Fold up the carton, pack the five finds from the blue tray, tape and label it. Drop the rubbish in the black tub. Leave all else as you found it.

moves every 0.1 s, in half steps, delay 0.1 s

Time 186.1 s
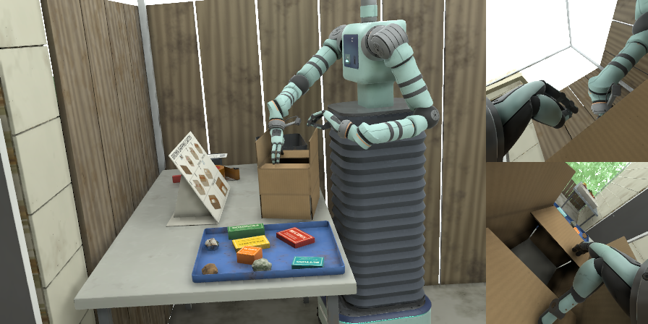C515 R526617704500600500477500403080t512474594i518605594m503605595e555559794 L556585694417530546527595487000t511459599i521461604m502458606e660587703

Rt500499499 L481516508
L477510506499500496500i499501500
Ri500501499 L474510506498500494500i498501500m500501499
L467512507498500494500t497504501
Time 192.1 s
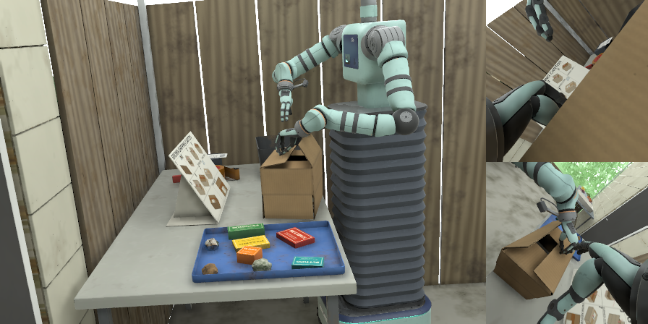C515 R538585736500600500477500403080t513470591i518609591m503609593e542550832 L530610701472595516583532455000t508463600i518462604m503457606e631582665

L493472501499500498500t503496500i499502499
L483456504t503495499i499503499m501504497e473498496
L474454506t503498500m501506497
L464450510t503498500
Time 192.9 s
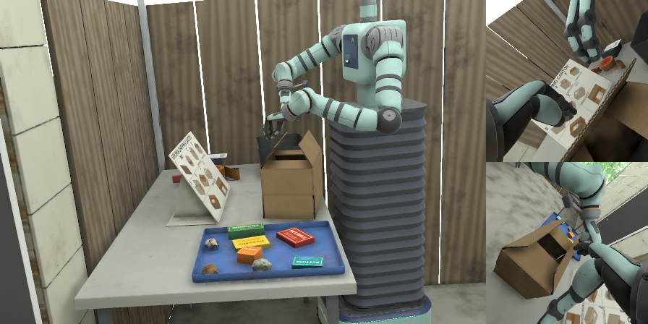C515 R538585736500600500477500403080t513470591i518609591m503609593e542550832 L519592704473595515584531454000t509462602i517462604m504457607e615579662

L510476499t504494498i500504498
Lt503501501i500499501m500503498
L501500502t503502501
hold
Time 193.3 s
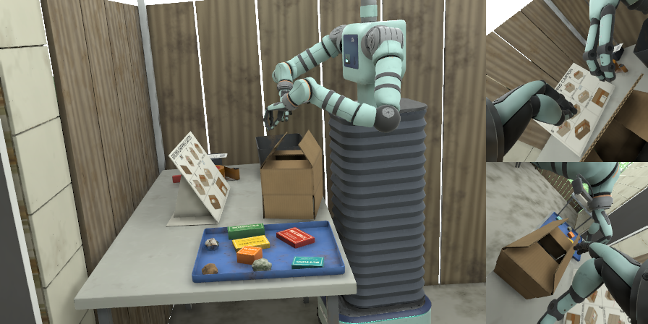C515 R538585736500600500477500403080t513470591i518609591m503609593e543550832 L521585703473595515584531455000t510461602i518462604m503456606e614577660

hold
R486480517503496497500t500503503i500496503m500496503 L505492506501504502500t502502500i501500500
R469460534506490492500t500508506i500490507m500490507 L507484512504506502500
R455452546510486487500t500512508i500487509m500487509 L507480515506508500500
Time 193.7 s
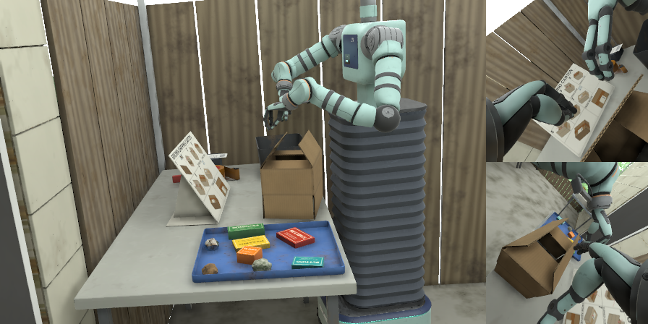C515 R537583737501600501478501402080t513470591i518608592m503609593e542548833 L521584704473595516583531454000t509461602i518461605m503456606e614577660

R444448557513482484500i500488508m500487508 L507480515507510499500
R436446570513480484500t500506504i500489507m500488507 L507482515508510501500i500499500m500502499
R432448575513482484500t500503502i500489506m500488504e492454522 L507484512510510499500
R431456579513484484500t500504502i500488504m500488502 L508486509510510499500
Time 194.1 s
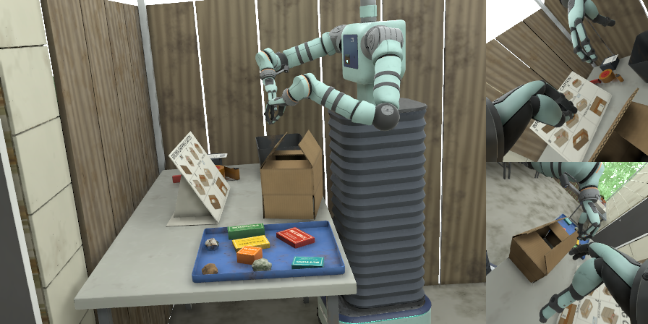C515 R525571750511599510492511401080t513482599i518594601m503594603e538535839 L522580707474594522579534450000t510462602i519461604m503457606e613575658

R430464582513484487500t500505503i500487502m500489501 L508490509511508501500
R430474587512486490500t500507503i500490500m500488500 L506494508513504500500
R431480592514488491500t500509503i500489499m500488500 L507496505512502498500
R432486593513492494500t500512502i500490500m500489500 L507500505512502498500
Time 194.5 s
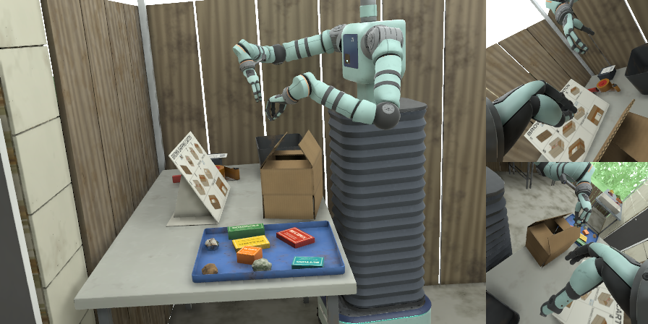C515 R509563769519596520505519402080t513487602i518579605m503580605e537526842 L524577709476592532577538449000t510462602i519460604m503457606e613574657

R435492594513496497500i500494500m500495500 L505502503513500500500
R437498597513498500500t500511500i500496500m500496500 L506504500513496500500
R440504600511500501500t499513500i500498500 L506506498512494498500
R444506602510504502500t500507501i500495500m500497500 L506510498512492498500m501503499
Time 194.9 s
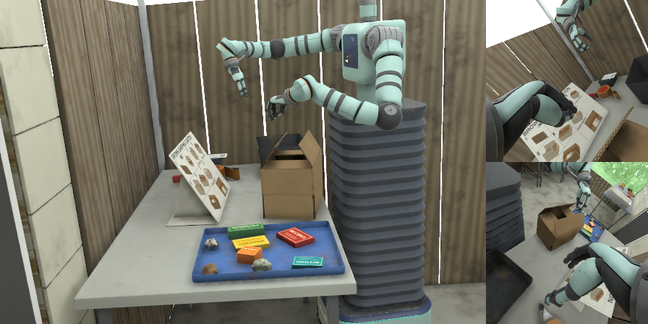C515 R494561790521593529510527404058t513499604i518570605m503570605e537521844 L524577710476588540577542453000t510462602i519460604m503457606e616576658

R447510605509506505500t501518500i499487499m500493499 L506510498512490498500e520520520
R451514604509508508500t500504500i500500501m501500500 L507510499510488499500e522522523
R458518603509510508500t500512499i500495500m500497500 L507510499510486499500
R466518594509510508500t499496500i500507501m500504501 L506510498508488501500
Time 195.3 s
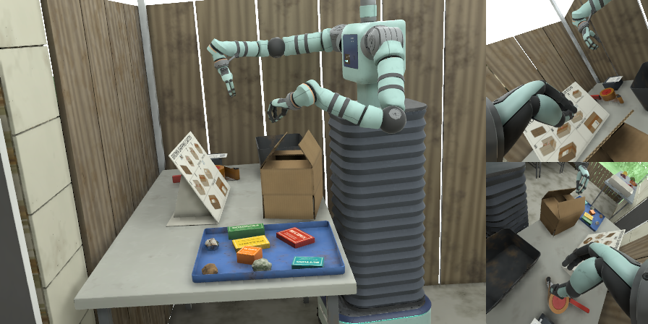C515 R482562812520592533505532405037t513514605i517562605m503565605e537520845 L525579709474585546581545463000t510462602i519460604m503457606e620579661

R475514579508508506500i500504500 L506508498506490500500
R486510546m500503500 L504506499503494500500
L503502500503498500500
R501502502
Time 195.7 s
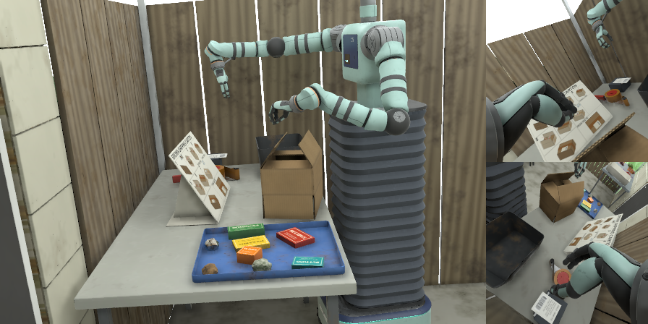C515 R476565829519592535498536407044t512511605i518568606m503568606e537519845 L526581709471583548584546471000t510462602i519460604m503457606e624582665

Lt501502501i501499501
R504500502501502502500
hold
R503502500500500500500
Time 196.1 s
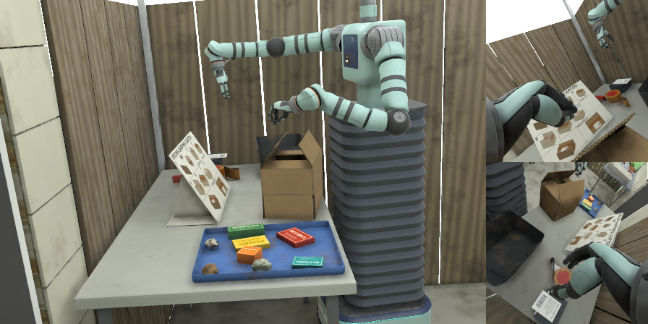C515 R476565829519592536497537407045t512510605i518568606m503569605e537519846 L526581709471582549584547472000t510463602i520459605m503457606e624582665

L502502499i499501500
L502502499
hold
hold
